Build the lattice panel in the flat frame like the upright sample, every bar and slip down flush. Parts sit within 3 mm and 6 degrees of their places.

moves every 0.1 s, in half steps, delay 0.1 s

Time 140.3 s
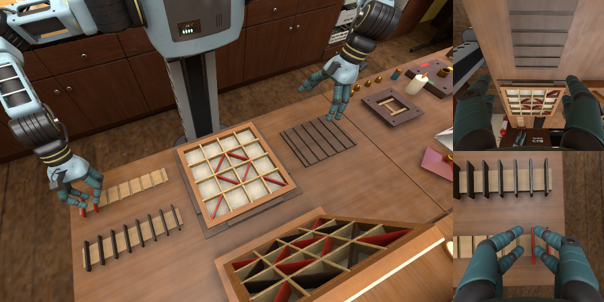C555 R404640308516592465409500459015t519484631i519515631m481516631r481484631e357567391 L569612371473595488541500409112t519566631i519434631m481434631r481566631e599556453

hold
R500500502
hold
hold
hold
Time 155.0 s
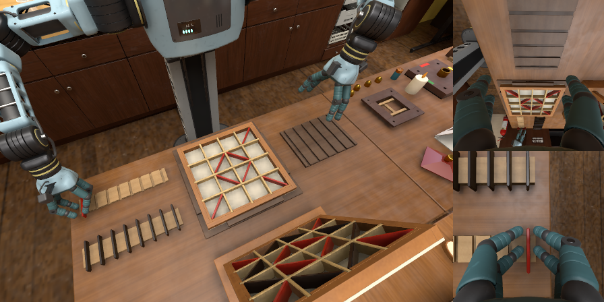C555 R395647304516592464409500458014t519485631i519515631m481516631r481484631e357568389 L569612371473595488541500409112t519566631i519434631m481434631r481566631e599556453

Rt500505500i500495500m500496500r500504500
hold
Rt500505500i500495500m500496500r500504500
Rt500505500i500495500m500496500r500504500
Rt500505500i500495500m500496500r500504500
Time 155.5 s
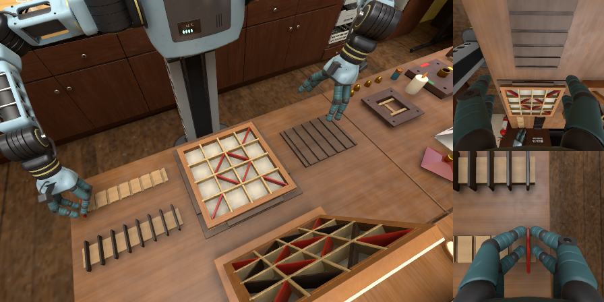C555 R395647304516592464409500458006t519489631i519511631m481512631r481488631e358568389 L569612371473595488541500409112t519566631i519434631m481434631r481566631e599556453

Rt500505500i500495500m500496500r500504500
Rt500504500i500496500m500495500r500504500
Rt500506497i500490495m500490496r500509496
R500490502t500509495i500486492m500486493r500514493
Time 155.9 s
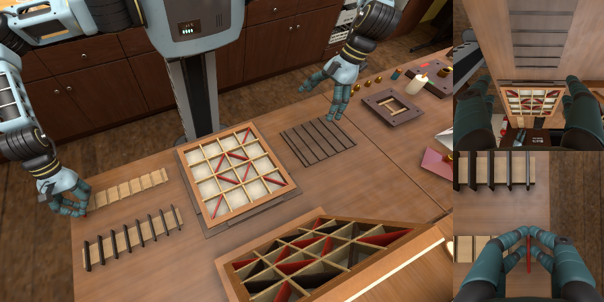C555 R395647304516592464409500458000t519494632i519507632m481509632r481490631e357568389 L569612371473595488541500409112t519566631i519434631m481434631r481566631e599556453

R500474502t500502498i500496497m500496498r500504498
R505454505m500497498
R516440512500496500500t500501499
R538442522500490500500e497506517
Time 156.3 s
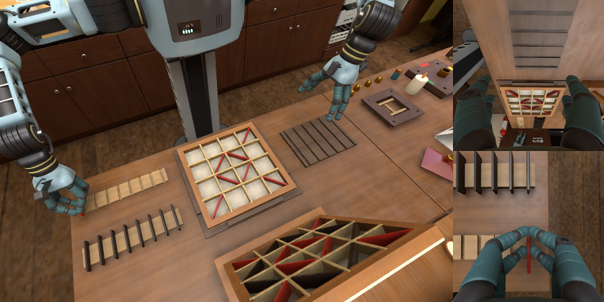C555 R395644304516592464409500458000t519494631i519507631m481509631r481491631e357568391 L569612371473595488541500409112t519566631i519434631m481434631r481566631e599556453

R568456536500480498500e496508515
R591474548498474498500
R604488556498470498500
R609494560498470498500
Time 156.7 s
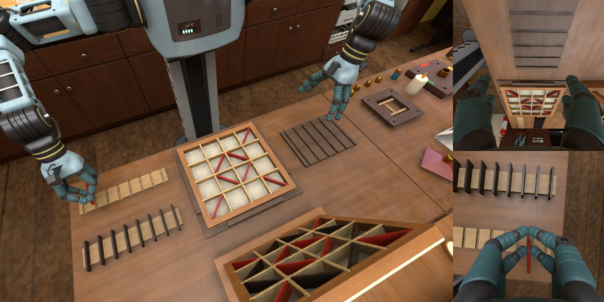C555 R407635310520592466414500448000t519493631i519507630m481509631r481491631e357569393 L569612371473595488541500409112t519566631i519434631m481434631r481566631e599556453

R611498561497470496500
R611498561497468496500i500497498
R609500562499468496500
R611500559499468496500i500497499
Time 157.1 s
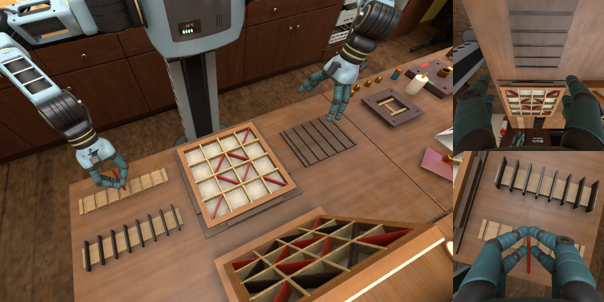C555 R426635320527591468425499434000t519494630i519507630m481509631r481491631e357568391 L569612371473595488541500409112t519566631i519434631m481434631r481566631e599556453

R611500559499470496500
R611500559499470496500
R609498560499468496500
R609498560497468496500
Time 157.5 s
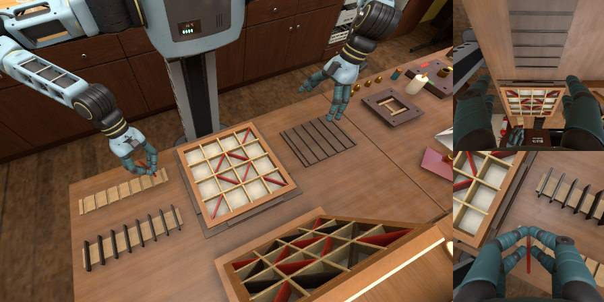C555 R445635330534590473438500421000t519494630i519507630m481509631r481491631e360566381 L569612371473595488541500409112t519566631i519434631m481434631r481566631e599556453

R609498560497468496500e551490413
R609500560499470496500e562486407
R609502560499470496500e574482407
R595508552499472496500
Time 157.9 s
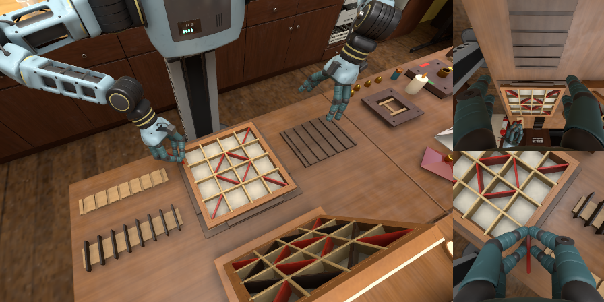C555 R464635340540589479454500411000t519494630i519507630m481509631r481491631e368565367 L569612371473595488542500409112t519566631i519434631m481434631r481566631e599556453

R573516541500478498500
R545518527500486498500
R521512515
hold
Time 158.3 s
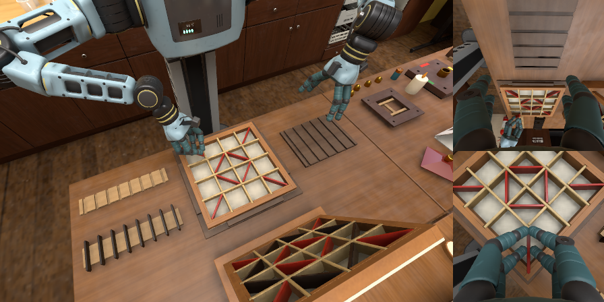C555 R476638347543589484465500406000t519494630i519507630m481509631r481491631e380563355 L569612371473595488541500409112t519566631i519434631m481434631r481566631e599556453

hold
hold
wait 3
R496500501
hold
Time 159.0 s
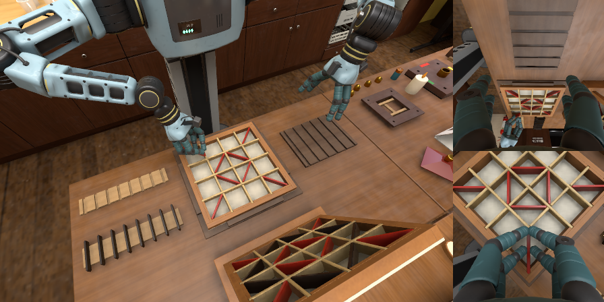C555 R477638347543589484465500406000t519494630i519507630m481509631r481491631e381564354 L569612371473595488541500409112t519566631i519434631m481434631r481566631e599556453

hold
R498500500
hold
hold
Rt500503499i500496498
hold
hold
Rt500502499
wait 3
Ri500497499
hold
hold
R500502502
R498506502
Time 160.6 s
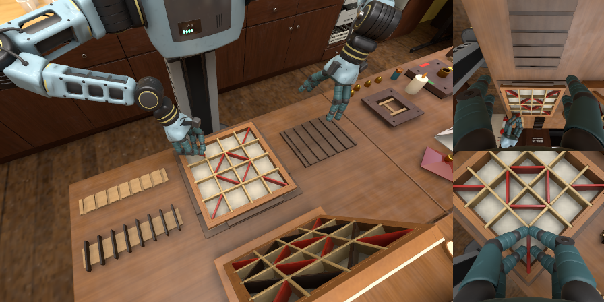C555 R476638347543589484465500406000t519494630i519507630m481509631r481491631e380564355 L569612371473595488541500409112t519566631i519434631m481434631r481566631e599556453

R498510502500498500500
R498512502
R498512502
R496510503
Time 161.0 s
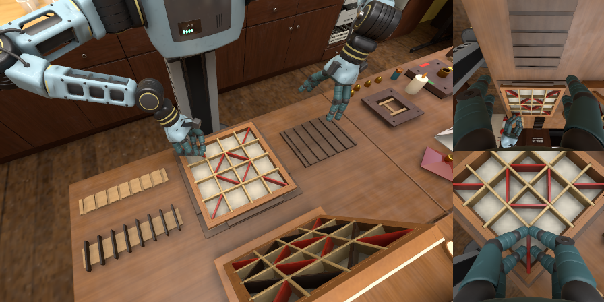C555 R476639347543589484466500406000t519494630i519507630m481509631r481491631e381564354 L569612371473595488541500409112t519566631i519434631m481434631r481566631e599556453

R494506503
R494506503500500502500
R496508503501500504500
R498512502501500506500
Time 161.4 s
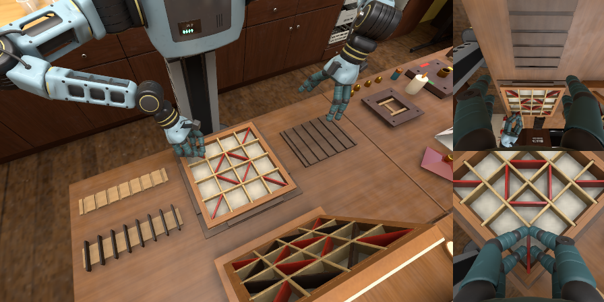C555 R476641347543589484466500406000t519494630i519507630m481509631r481491631e381565355 L569612371473595488541500409112t519566631i519434631m481434631r481566631e599556453

R500514502503500506500
R500514502503500506500
R500512500503500506500
R500512500501500506500
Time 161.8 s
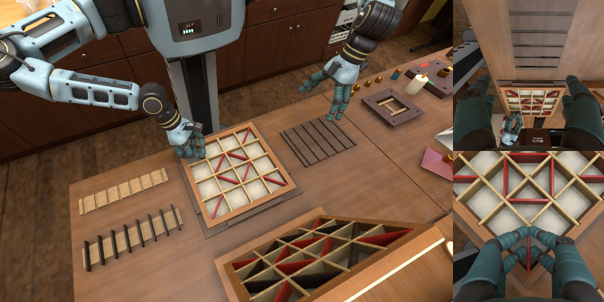C555 R476643347540590486466500406000t519494630i519507630m481509631r481491631e383565353 L569612371473595488542500409112t519566631i519434631m481434631r481566631e599556453

R502512500501500506500
hold
hold
R498500502500500502500
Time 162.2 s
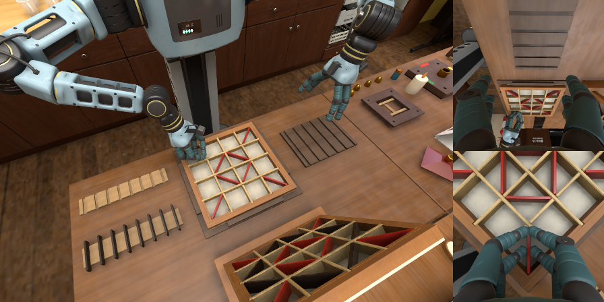C555 R476646347537592486466500406000t519494630i519507630m481509631r481491631e385565351 L569612371473595488541500409112t519566631i519434631m481434631r481566631e599556453

R498500502
hold
hold
hold
